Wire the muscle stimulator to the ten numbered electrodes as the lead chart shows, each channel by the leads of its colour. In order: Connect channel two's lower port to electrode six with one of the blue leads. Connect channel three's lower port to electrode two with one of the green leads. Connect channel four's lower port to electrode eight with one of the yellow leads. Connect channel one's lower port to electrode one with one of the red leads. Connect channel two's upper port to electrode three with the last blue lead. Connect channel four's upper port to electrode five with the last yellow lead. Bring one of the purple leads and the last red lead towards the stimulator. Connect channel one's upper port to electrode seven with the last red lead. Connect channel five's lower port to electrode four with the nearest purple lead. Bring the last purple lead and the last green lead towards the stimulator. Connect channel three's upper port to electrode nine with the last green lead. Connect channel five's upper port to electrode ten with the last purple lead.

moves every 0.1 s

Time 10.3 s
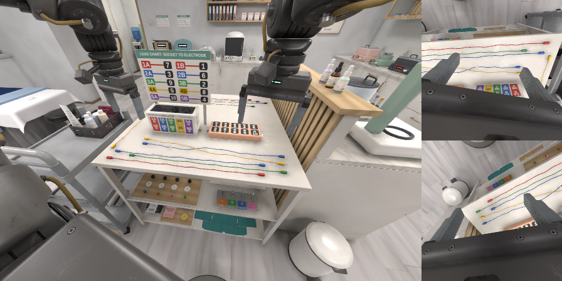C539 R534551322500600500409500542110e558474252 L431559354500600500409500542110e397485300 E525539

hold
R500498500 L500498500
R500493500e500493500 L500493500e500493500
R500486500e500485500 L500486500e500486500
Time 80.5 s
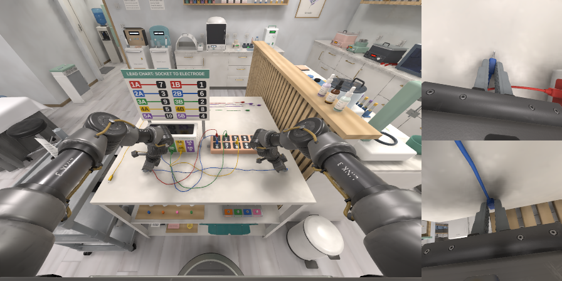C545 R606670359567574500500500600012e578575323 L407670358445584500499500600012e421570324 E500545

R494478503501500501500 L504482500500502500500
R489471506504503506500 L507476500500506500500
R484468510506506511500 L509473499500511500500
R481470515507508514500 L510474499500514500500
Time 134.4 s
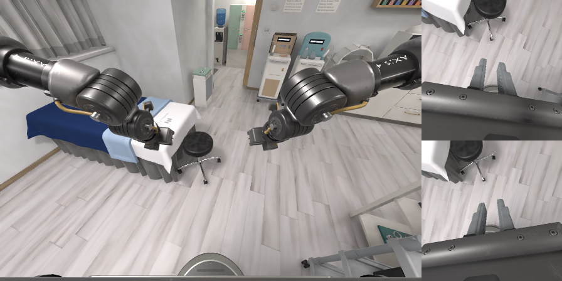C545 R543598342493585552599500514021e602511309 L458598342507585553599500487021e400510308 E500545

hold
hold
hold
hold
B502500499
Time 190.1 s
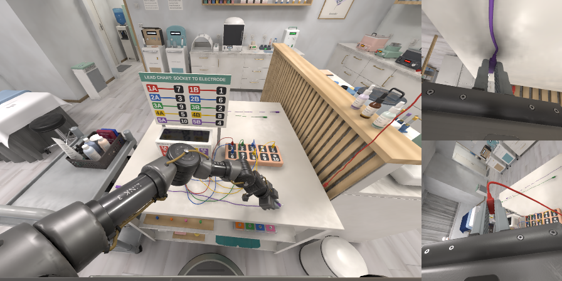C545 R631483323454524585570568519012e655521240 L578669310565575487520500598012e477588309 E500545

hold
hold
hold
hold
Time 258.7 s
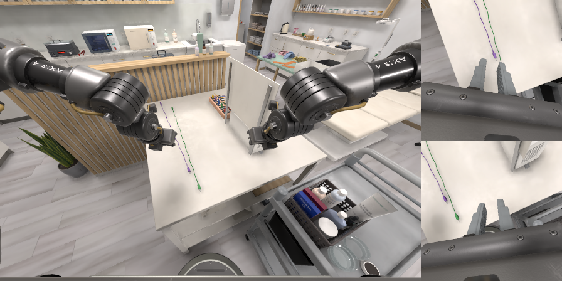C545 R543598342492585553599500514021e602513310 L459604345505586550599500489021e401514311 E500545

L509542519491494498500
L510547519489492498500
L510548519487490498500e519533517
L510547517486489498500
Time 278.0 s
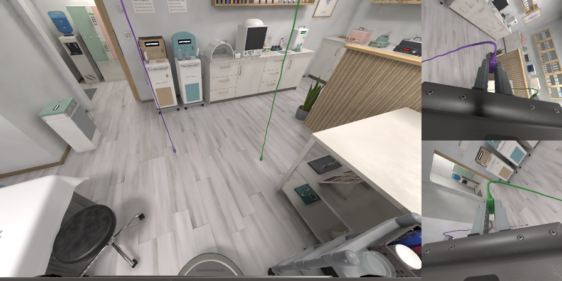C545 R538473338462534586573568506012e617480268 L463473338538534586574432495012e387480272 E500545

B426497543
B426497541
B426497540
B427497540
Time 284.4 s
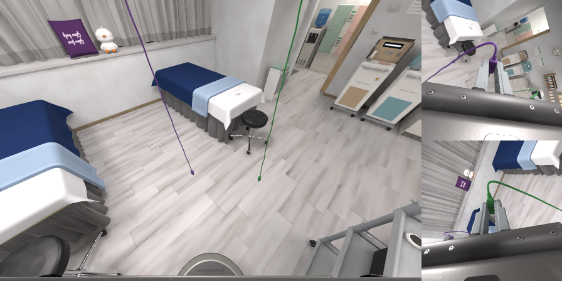C545 R538473338462535586573568506012e616480266 L463473338538534586573432495012e387480269 E500545

L499499498 B460499531
B456499534
B453498539
B448498542
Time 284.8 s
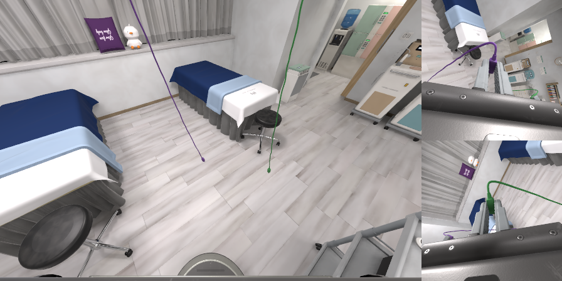C545 R538473338462535586573568506012e616480267 L463473338538534586573432495012e387480271 E500545

B445498544
R500499498 L500500498 B442498547
B440497550
B436497553
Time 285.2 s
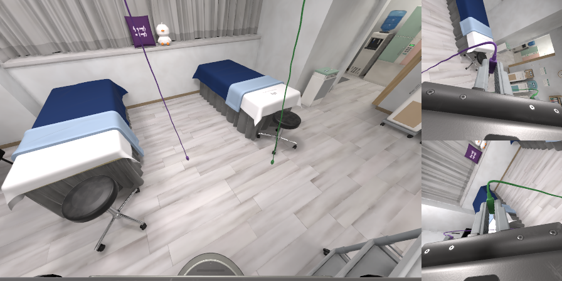C545 R538473338462535586573568506012e617480267 L463473338538534586573432495012e388480272 E500545

B434497554
B431496556
B429496558
B428496557
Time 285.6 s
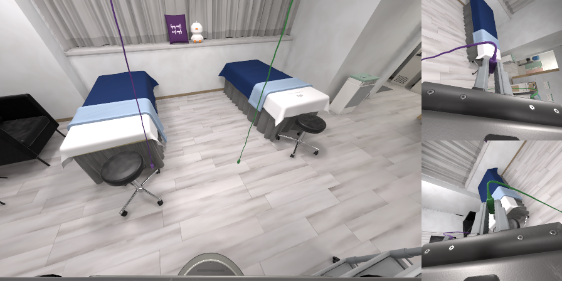C545 R538473338462535586574568506012e617480268 L463473338538534586573432495012e388480272 E500545

B427496559
L502499499 B427496560
R501500500 B426496560
R501500500 B425496560
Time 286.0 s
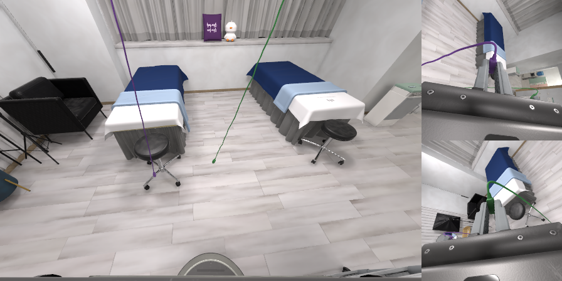C545 R538473338462535586573568506012e617480268 L463473338538534586573432495012e388480273 E500545

B426495560
B426495560
B428496557
B428496557
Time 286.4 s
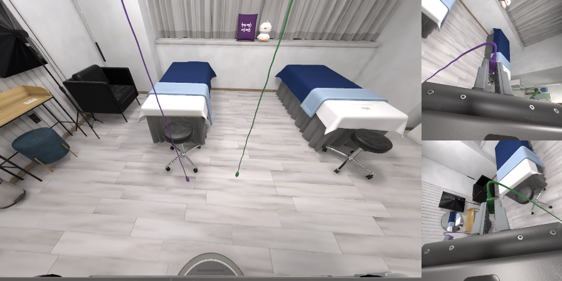C545 R538473338462534586574568506012e617480268 L463473338538534586573432495012e388480273 E500545

B430496557
B433496555
B434496553
B436496551
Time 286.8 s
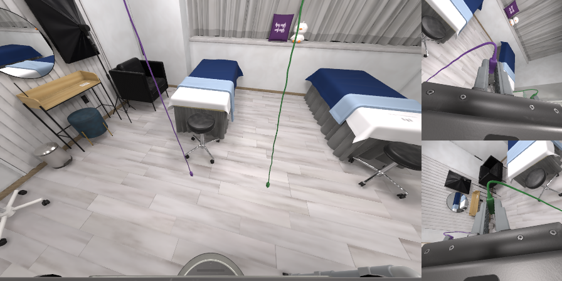C545 R538473338462534586573568506012e617480268 L463473338538534586573432495012e388480272 E500545

B440497547
R502500500 B443497544
B446497542
B449497539
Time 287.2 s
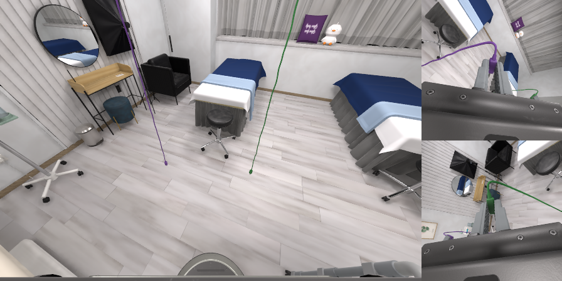C545 R538473338462534586573568506012e616480268 L463473338538534586573432495012e387480271 E500545

B453498535
R501500501 L501500501 B457498531
B460498529
B464499525
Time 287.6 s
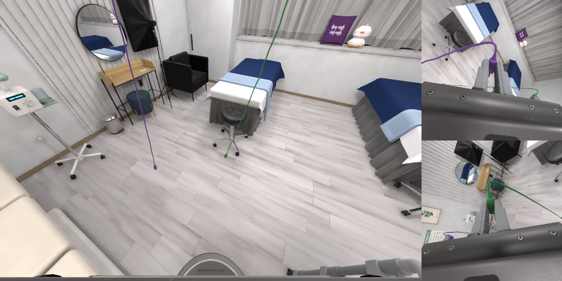C545 R538473338462534586573568506012e616480267 L463473338538534586573432495012e387480270 E500545

B469499520
B474499517
R502501502 L502501502 B479499513
B484500509
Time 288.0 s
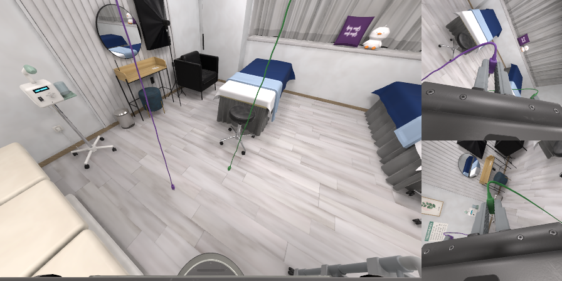C545 R538473338462534586573568506012e616480267 L463473338538534586573432495012e387480268 E500545

B488500507
B493500505
L500500502
B495500499
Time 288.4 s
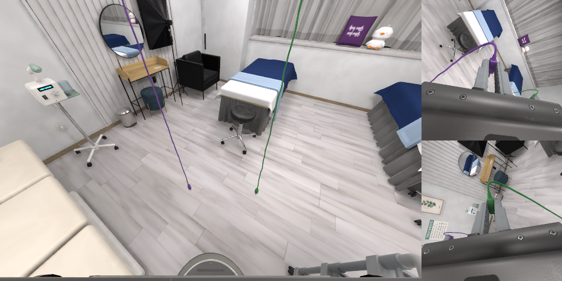C545 R539473338462534586573568506012e616480267 L463473338538534586573432495012e387480267 E500545

B488500494
B480500487
B473500479
R501497491 B465501472
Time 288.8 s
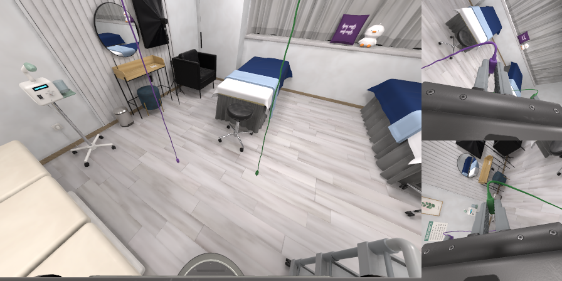C545 R538474338462535586573568506012e615480268 L463473338538534586573432495012e386480266 E500545

L502497493 B459501467
R502499497 L502499498 B452502464
B446502460
B442503458
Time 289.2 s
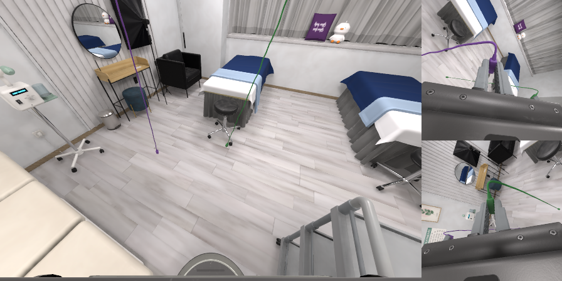C545 R539474338461535586573568506012e615480270 L463473338538535586574432495012e386480267 E500545

R499499497 L499499497 B437503456
B434504455
B431504453
B429504453
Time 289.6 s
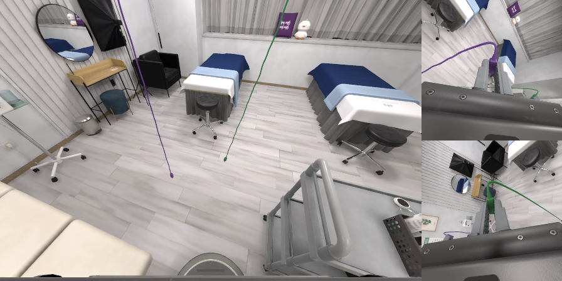C545 R539473338461534586573568506012e615480272 L464473338538534586574432495012e386480268 E500545

B429504454
B429504455
B429504456
B432504458
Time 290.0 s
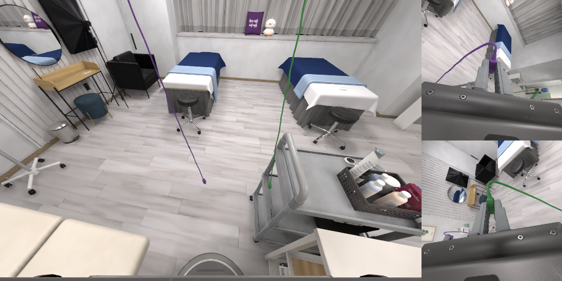C545 R539473338461534586573568506012e615480272 L464473338538534586574432495012e386480268 E500545

B434504459
B438503463
B442503466
B446503467
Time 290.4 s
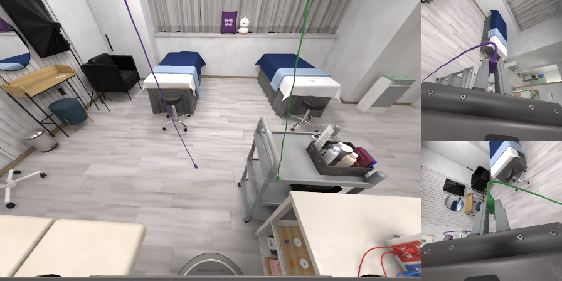C545 R539473338462534586573568506012e615480271 L464473338538534586574432495012e386480268 E500545

B453502471
B459502477
B465502479
B472501483
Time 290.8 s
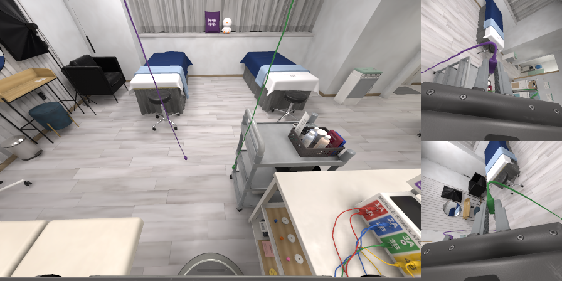C545 R539473338462534586573568506012e615480269 L464473338538534586573432495012e386480268 E500545

R499501504 L499501503 B480501490
R498501504 B488501494
hold
B500501495
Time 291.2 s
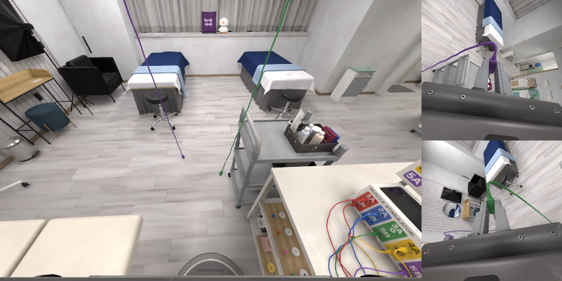C545 R538473338462534586573568506012e616480267 L463473338538534586573432495012e387480267 E500545

B500501488
B500501479
B500501473
B500501466
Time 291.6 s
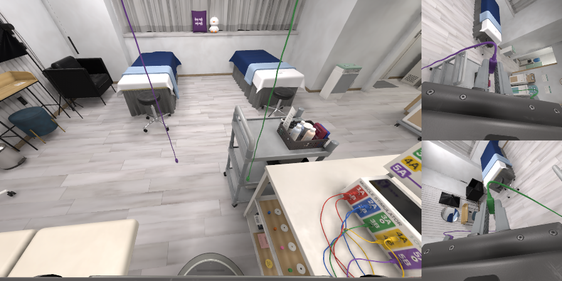C545 R538473338462534586573568506012e615480268 L463473338538534586573432495012e386480265 E500545

R502499498 L502499498 B500501460
R501500500 B501501454
B501501449
B500501443
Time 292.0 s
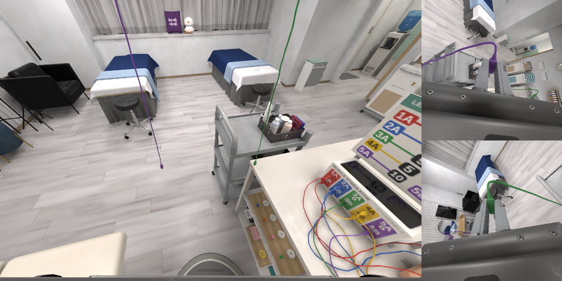C545 R539473338462535586573568506012e615480269 L463473338538534586573432495012e386480263 E500545

L501500500 B500501437
L503499498 B500501434
R502499497 B501501429
B501501426
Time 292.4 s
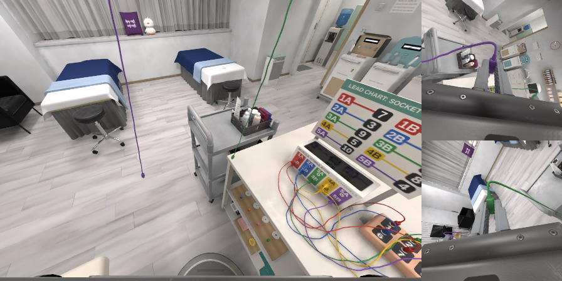C545 R539473338462534586573568506012e614480270 L464473338538534586573432495012e385480263 E500545

B501501423
R500500501 B500501420
B501501418
B501501418
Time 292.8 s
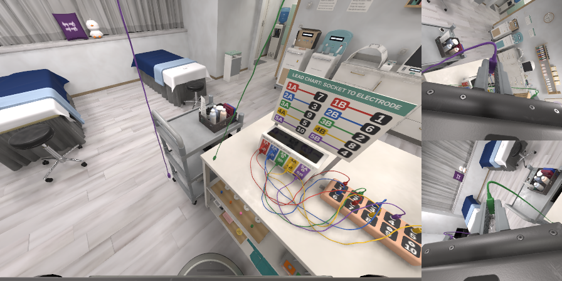C545 R539473338462534586573568506012e615480270 L464473338538534586573432495012e386480263 E500545

B501501417
B501501416
B501501416
B501501418
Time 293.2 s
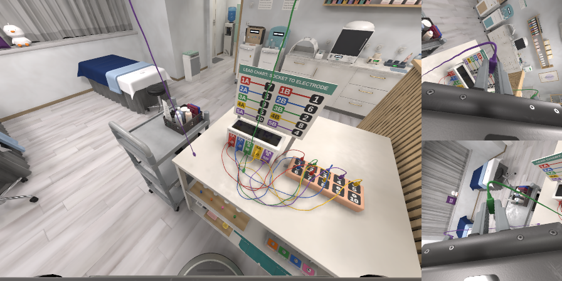C545 R539473338461534586573568506012e614480270 L464473338538534586573432495012e385480263 E500545

B501501421
B501502424
B501502427
B502502431
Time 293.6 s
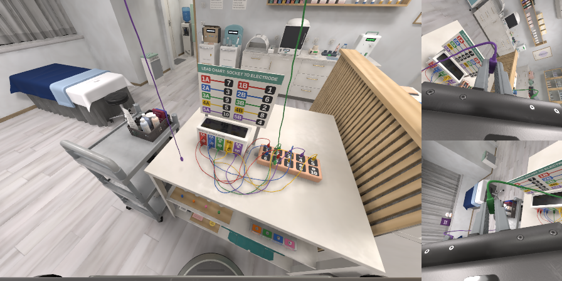C545 R539473338461534586573568506012e614480269 L464473338538534586574432495012e386480264 E500545

B502502435
B501502438
B501502445
B502502451
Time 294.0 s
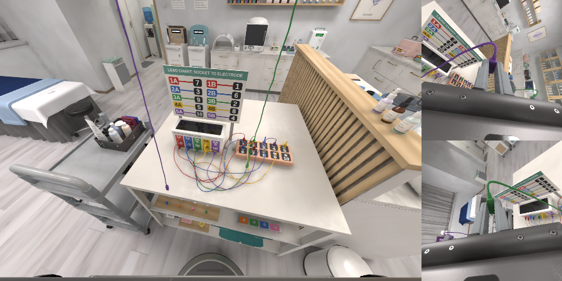C545 R539473338461534586573568506012e615480268 L464473338538534586574432495012e386480264 E500545

R499499499 L499499499 B502502458
R498500500 L498500500 B502502463
B501502471
L498500500 B501502477
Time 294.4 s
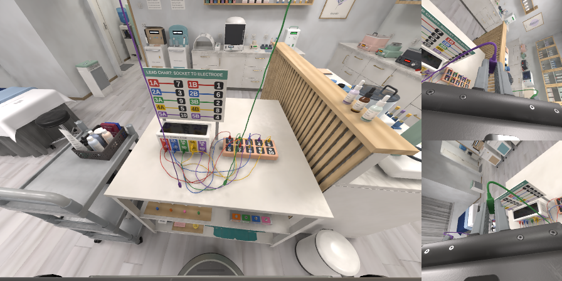C545 R539473338462534586573568506012e615480267 L464473338538534586573432495012e386480265 E500545

B501502484
R498499499 B501502492
L499500499
hold
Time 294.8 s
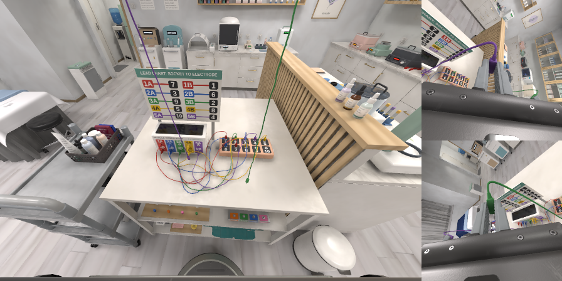C545 R538473338462534586573568506012e615480266 L463473338538534586574432495012e387480266 E500545

hold
R500500500
hold
hold
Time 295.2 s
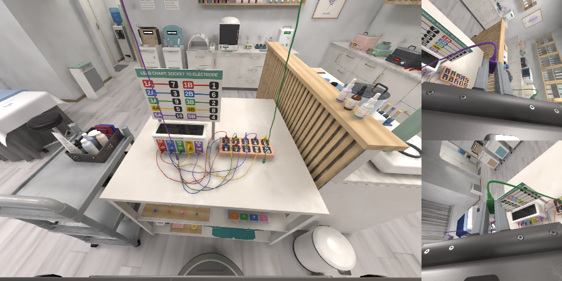C545 R538473338462534586573568506012e616480266 L463473338538534586573432495012e387480266 E500545

B500500500
hold
hold
hold
